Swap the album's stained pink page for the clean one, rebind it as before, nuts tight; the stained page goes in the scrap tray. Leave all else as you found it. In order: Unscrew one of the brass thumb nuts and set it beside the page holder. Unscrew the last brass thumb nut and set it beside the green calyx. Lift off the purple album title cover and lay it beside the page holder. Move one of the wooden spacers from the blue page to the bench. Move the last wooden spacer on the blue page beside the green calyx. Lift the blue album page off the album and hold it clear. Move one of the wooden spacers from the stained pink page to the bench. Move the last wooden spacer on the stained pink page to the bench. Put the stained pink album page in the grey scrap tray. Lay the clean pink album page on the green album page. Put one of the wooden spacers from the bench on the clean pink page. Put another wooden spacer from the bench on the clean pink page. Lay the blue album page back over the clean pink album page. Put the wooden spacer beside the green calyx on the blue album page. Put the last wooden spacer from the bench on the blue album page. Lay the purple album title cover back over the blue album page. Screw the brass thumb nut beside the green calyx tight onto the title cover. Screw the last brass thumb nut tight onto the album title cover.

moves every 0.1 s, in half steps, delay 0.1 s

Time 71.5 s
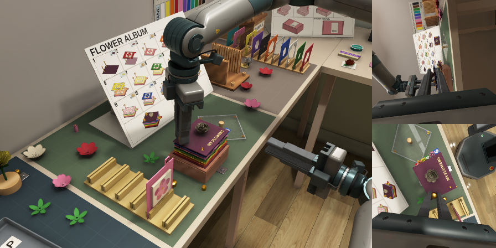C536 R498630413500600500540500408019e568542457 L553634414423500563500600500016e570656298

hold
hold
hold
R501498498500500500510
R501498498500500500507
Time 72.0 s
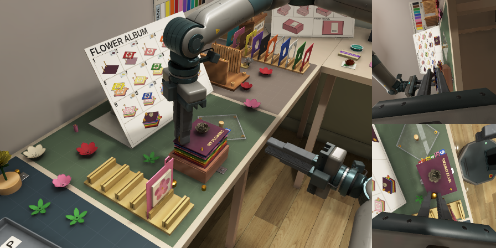C536 R498630413500600500548500412024e568542457 L553633414423500563500600500016e570656298

hold
hold
R501498498500504500500
R501498498500522500500
R501498498500548500500
R501498498500582500500
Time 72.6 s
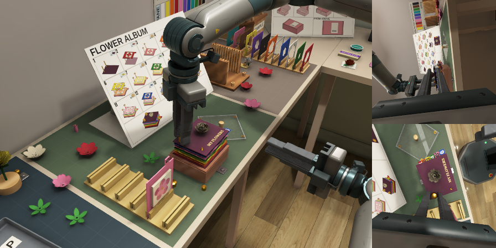C536 R498630413500600500545500411026e568542457 L553633414423500563500600500016e570656298

R501498498500610500500
R502498497500630500500e498490496
R502498497500638500500
R501498498500640500500
R501498498500640500500
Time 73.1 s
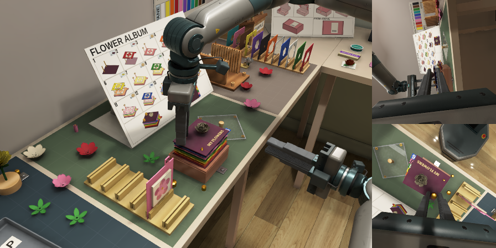C536 R498630413500600500465500407026e568540457 L553633414423500563500600500016e570656298

R501496498500640500500e496490495
R501498498500640500500
R501498498500642500500
R501500498500642500500e497486494
R501498498500642500500
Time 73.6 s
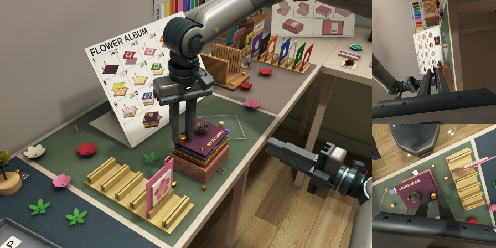C536 R498630413500600500405500468026e567539456 L553633414423500563500600500016e570656298

R501496498500640500500
R501496498500640500500
R502498497500640500500e497484494
R501498498500640500500
R501498498500642500500
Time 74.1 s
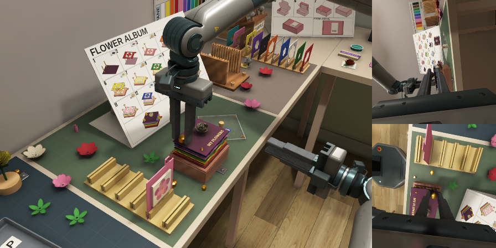C536 R498630413500600500428500569026e567534455 L553633414423500563500600500016e570656298

R501498498500642500500
R501498498500642500500e496480491
R501498498500640500500
R501498498500640500500
R501498498502640501500
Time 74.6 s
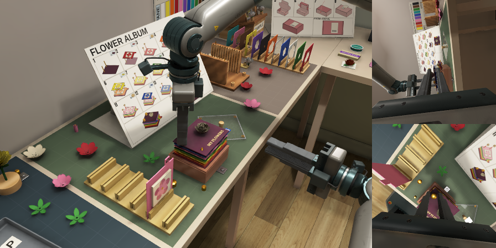C536 R498630413500600499509501600026e566531453 L553633414423500563500600500016e570656298

R501498498502642501500
R502498497500642500500e490472481
R501496498500642500500
R501498498500640500500
R501498498500640500500
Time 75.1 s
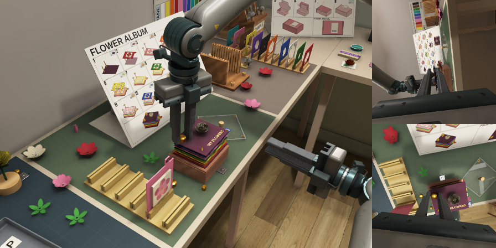C536 R498630413500600500588500547026e565526451 L553634414423500563500600500016e570656298

R501498498500640500500
R501498498500638500500
R501496498500620500500
R501498498500594500500
R501498498500558500500
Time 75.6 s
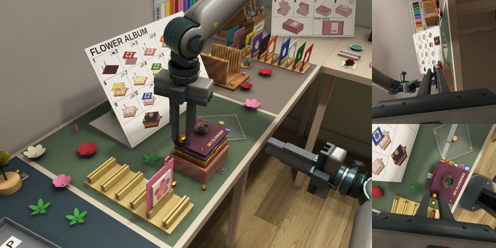C536 R498630413500600500586500449026e564519446 L553633414423500563500600500016e570656298

hold
hold
hold
hold
R502498497500500500489
hold
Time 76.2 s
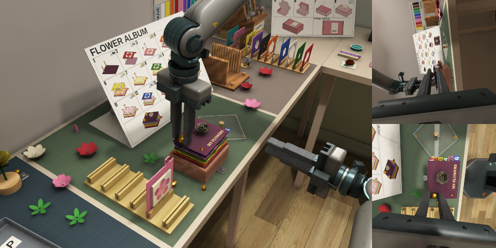C536 R498630413500600500575500434026e563519446 L553633414423500563500600500016e570656298

hold
R501498498
R501498498500488500500
R501498498500468500495
R501498498500436500500
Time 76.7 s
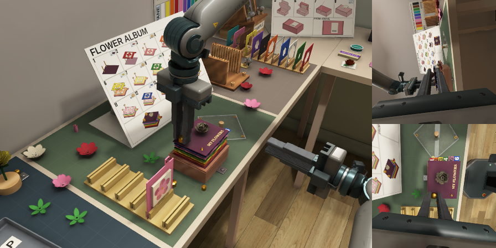C536 R498630413500600500577500436019e563519446 L553633414423500563500600500016e570656298

R501498498500402500500
R501498498500378500500
R501498498500366500500
R501498498500362500500e504530516
R501498498500360500500
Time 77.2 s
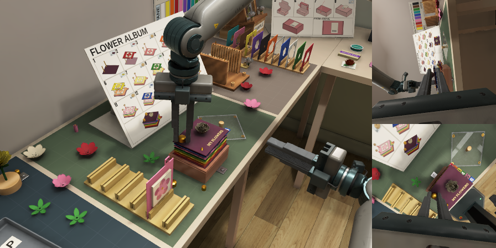C536 R498630413500600500600500503019e565523449 L553633414423500563500600500016e570656298

R501498498500358500500
R501498498500358500500
R501498498502360501500
R501498498500360500500
R501498498500360500500e504520509
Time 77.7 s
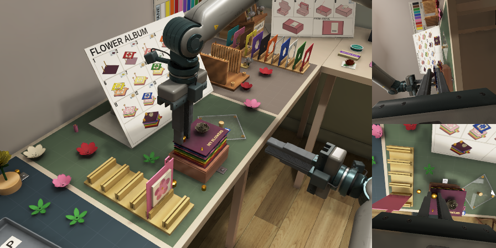C536 R498630413500600500552500585019e566529452 L553633414423500563500600500016e570656298

R501498498500358500500
R501498498499358502500
R501498498500358500500
R501498498500360500500
R501498498500360500500
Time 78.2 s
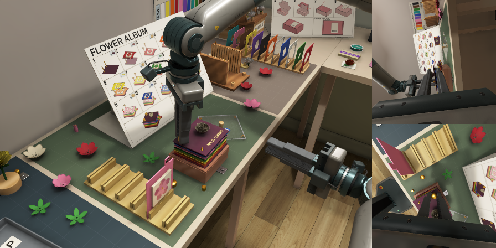C536 R498630413500600500457500590019e567533454 L553633414423500563500600500016e570656298

R502498497500360500500e503518506
R502498497500358500500
R501498498500358500500
R501498498500358500500
R501498498500360500500e499516502
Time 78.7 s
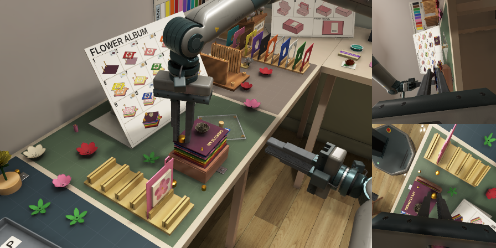C536 R498630413500600500401500514019e567537456 L553633414423500563500600500016e570656298

R501498498500360500500
R501496498500360500500
R501496498500360500500
R501496498500358500500e498506499
R501496498502358501500
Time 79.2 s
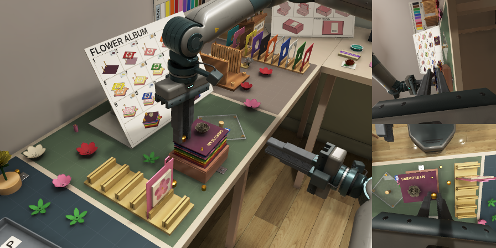C536 R498630413501600500441500419019e568541457 L553634414423500563500600500016e570656298

R501494498502358501500
R502494497500360500500
R501496498500372500500
R501498498500392500500
R501498498500424500500
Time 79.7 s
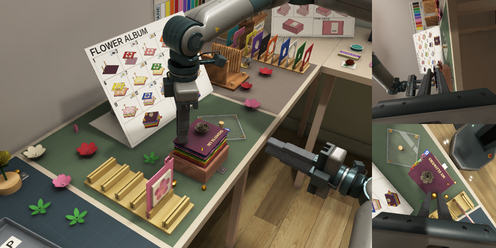C536 R498629413500600500523500403019e568542457 L553633414423500563500600500016e570656298

R501498498500456500500
hold
R501498498
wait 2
R501490498
R501480498
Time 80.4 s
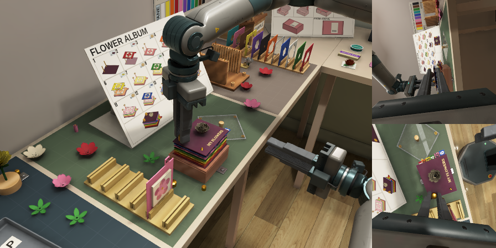C536 R498629413500600500548500412019e568543457 L553633414423500563500600500016e570656298

R501470498
R501466498500504500500
R497468501500524500500
R492474507500548500500e497478494
R478480522500578500500e493484492
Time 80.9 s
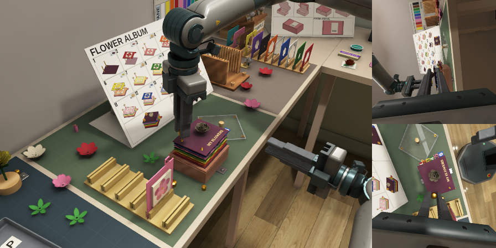C536 R498625414500600500545500411019e568540457 L553633414423500563500600500016e570656298

R465488537500600500500e490492490
R456492549502616501500e486502488
R453498554502624501500e484502484
R453500554502626501500e481502480
R455504550502626501500
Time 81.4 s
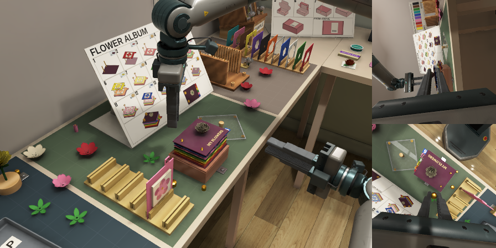C536 R490622422501600500471500404019e566538455 L553634414423500563500600500016e570656298

R464516539500626500500
R475532527502626501500
R488552514502626501500
R495564504502626501500
R500572500500626500500
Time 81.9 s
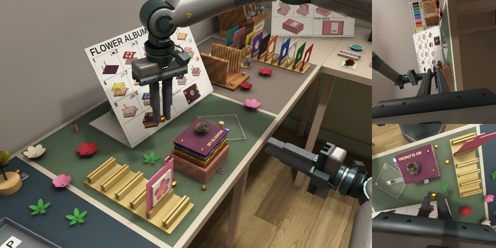C536 R484628429501600500407501463019e563542452 L553633414423500563500600500016e570657298

R501574498499626502500e491532492
R501576498499622502500
R501574498502612501500
R501570498502580501500
R502562497
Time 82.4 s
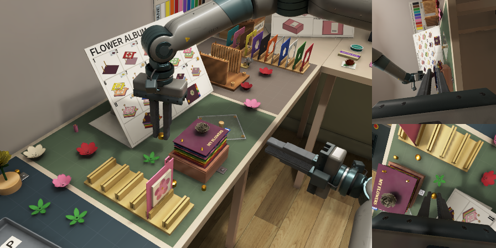C536 R484642429500600499408501538019e561547451 L553633414423500563500600500016e570656298

R501546498
R501530498
R501516498
R501506498500500500510
R501500498500500500509
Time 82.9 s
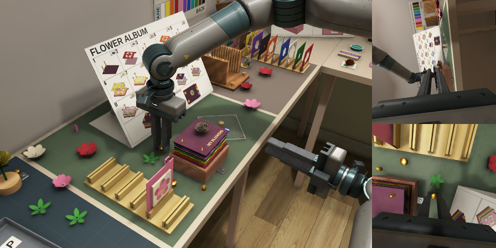C536 R484652429500600500417500555019e560553449 L553633414423500563500600500016e570656298

hold
hold
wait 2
R501484498
R501468498
R501436498
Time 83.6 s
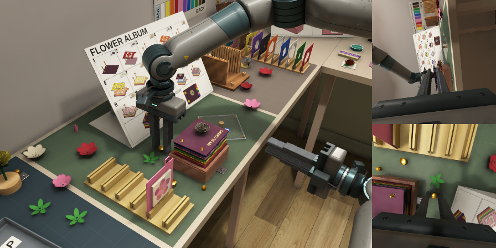C536 R484651429500600500417500555028e560552449 L553634414423500563500600500016e570656298

R503410499
R503390499
R504382498500500500503
R516382493
R534390489498500499510e529426519
